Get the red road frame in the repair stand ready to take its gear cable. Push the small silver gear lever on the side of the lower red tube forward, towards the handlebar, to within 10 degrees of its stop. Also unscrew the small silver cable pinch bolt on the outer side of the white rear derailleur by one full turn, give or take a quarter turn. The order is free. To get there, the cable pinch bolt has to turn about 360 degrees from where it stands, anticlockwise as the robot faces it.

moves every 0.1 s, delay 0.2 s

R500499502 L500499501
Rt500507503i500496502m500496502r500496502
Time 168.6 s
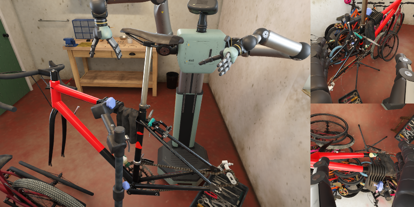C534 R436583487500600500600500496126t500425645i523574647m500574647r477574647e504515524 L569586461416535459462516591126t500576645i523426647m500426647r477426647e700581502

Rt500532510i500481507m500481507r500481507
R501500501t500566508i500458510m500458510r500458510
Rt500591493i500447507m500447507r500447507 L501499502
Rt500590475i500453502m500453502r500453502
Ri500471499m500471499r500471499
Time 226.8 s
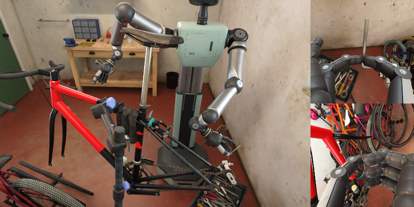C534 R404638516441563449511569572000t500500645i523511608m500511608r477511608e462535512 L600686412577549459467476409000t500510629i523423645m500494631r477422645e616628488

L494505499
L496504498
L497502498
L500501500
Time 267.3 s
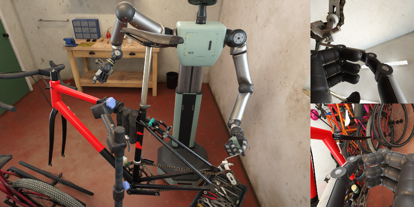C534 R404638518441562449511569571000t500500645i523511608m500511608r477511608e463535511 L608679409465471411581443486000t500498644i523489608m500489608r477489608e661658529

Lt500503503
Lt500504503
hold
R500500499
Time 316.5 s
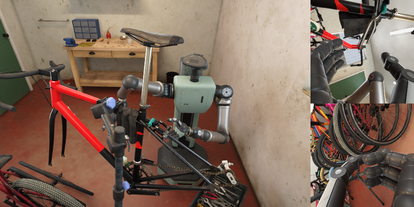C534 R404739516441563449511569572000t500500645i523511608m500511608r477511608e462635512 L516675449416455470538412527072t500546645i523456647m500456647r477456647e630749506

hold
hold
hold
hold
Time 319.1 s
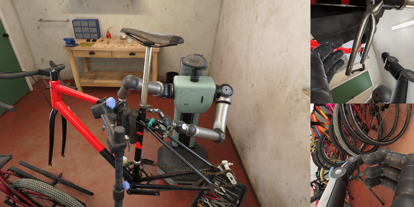C534 R404738516441563449511569572000t500500645i523511608m500511608r477511608e462635512 L491657445416453473537414535072t500546645i523456647m500456647r477456647e612729490

L503496504
L504495504
L505495504501501499500
L505495504502501499500
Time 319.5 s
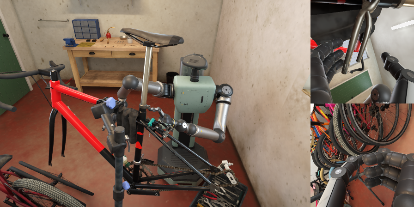C534 R404738516441563449511569572000t500500645i523511608m500511608r477511608e462635512 L491656446416453473537414535072t500546645i523456647m500456647r477456647e613729490

L505495504502501499500
L504495504502502499500
L504495504502502499500
L505494505502501499500m500503499
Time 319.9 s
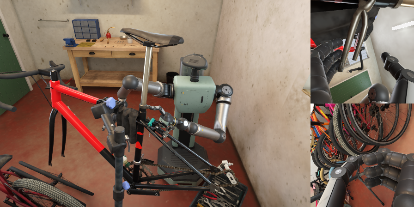C534 R404739516441563449511569572000t500500645i523511608m500511608r477511608e462635512 L493654448415455473536413533074t500546645i523456647m500454647r477455647e614729489

L505494505502501500500r500502500
L505494504502502499500m500504499
L505495504503502499500r500502500
L505494504503501499500m500505500
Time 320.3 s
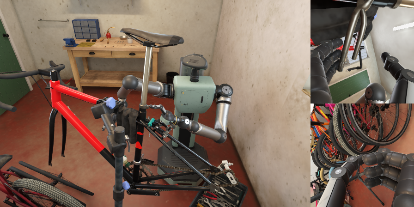C534 R404738516441563449511569572000t500500645i523511608m500511608r477511608e462635512 L494653448414456473536411529075t500546645i523456647m500453646r477454647e615728488

L505495503502501499500
L504495503502502499500m500505500
L504495503503502499500
L505494503m500506500
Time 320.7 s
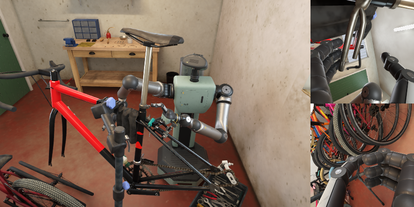C534 R404738516441563449511569572000t500500645i523511608m500511608r477511608e462635512 L495651449413459473535410525074t500546645i523456647m500454646r477456647e616727488

L506493503502501499500
L505494503502501499500
L505494503502502499500m500506500
L505494503503502499500
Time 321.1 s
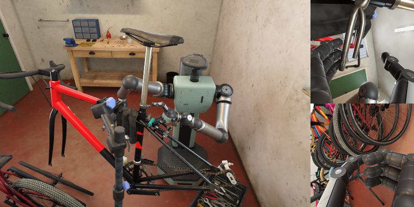C534 R404739516441563449511569572000t500500645i523511608m500511608r477511608e462635512 L496649450412461474534408521074t500546645i523456647m500454646r477456647e616726486

L505494503m500507500
L505494503502501499500
L504494502502501499500
L504494502502502499500
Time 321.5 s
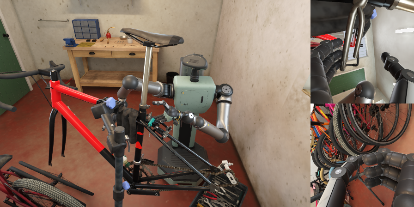C534 R404739516441563449511569572000t500500645i523511608m500511608r477511608e462635512 L497648451411463474533407517073t500546645i523456647m500455647r477456647e617724485

L504494502503502499500m500506500
L505494502503501499500
L505494502502501499500
L504494502502501499500
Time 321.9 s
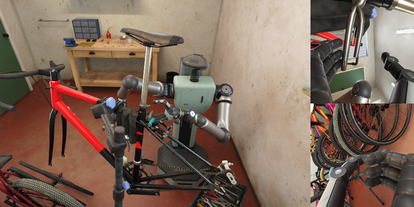C534 R404739516441563449511569572000t500500645i523511608m500511608r477511608e462635512 L498646451409466475532406513072t500546645i523456647m500456647r477456647e618722484

hold
hold
hold
hold
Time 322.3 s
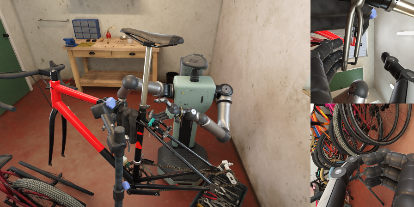C534 R404738516441563449511569572000t500500645i523511608m500511608r477511608e462635512 L499644451409468475531405509072t500546645i523456647m500456647r477456647e618721483

L501500501
L500502501
L499503501
L498503501m500503500
L498503500
L499503500m500499500
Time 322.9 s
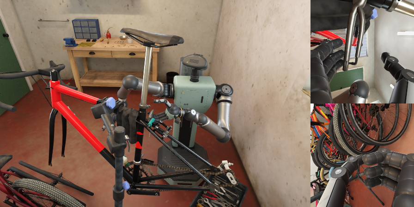C534 R404738516441563449511569572000t500500645i523511608m500511608r477511608e462635512 L499645451409468475531405509069t500546645i523456647m500459647r477456647e618721483

L499503500m500497500
Lm500496500
hold
hold
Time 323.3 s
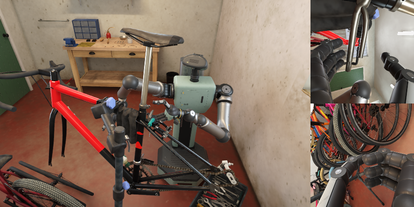C534 R404738516441563449511569572000t500500645i523511608m500511608r477511608e462635512 L498647451409468475531405510069t500546645i523456647m500459647r477456647e617722484

L507501502t500503500i500496500m500495500r500496500e502505502
L514503504t500507500i500493500m500492500r500493500e507508503
L520506505t500510500i500490500m500490500r500490500
L524507507t500512500i500489500m500489500r500489500
